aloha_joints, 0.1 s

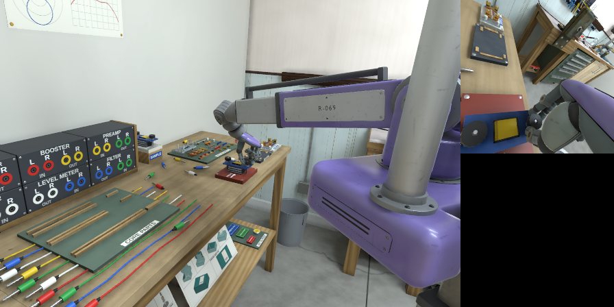R joints -17 78 159 -35 -89 111, 668 74 67, 1 0 -100, 1 -100 0, 17, tips 15 32 122, 24 62 123, 6 65 122, -8 29 64, -17 31 57. Torso joints 701. Base. Camera -312 568 466, 87 -37 -32, -38 -92 5
[-0.297, 1.362, 0.159, -0.615, -1.556, 1.931, 0.18, 0.015, 0.032, 0.122, 0.024, 0.062, 0.123, 0.006, 0.065, 0.122, -0.008, 0.029, 0.064, -0.017, 0.031, 0.057, 0.701, 0.000, 0.000, 0.000]

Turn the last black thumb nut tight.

[-0.266, 1.377, 0.211, -0.474, -1.818, 2.304, 0.02, 0.018, 0.047, 0.116, 0.022, 0.054, 0.121, 0.006, 0.057, 0.120, -0.009, 0.029, 0.063, -0.017, 0.031, 0.058, 0.701, 0.000, 0.000, 0.000]
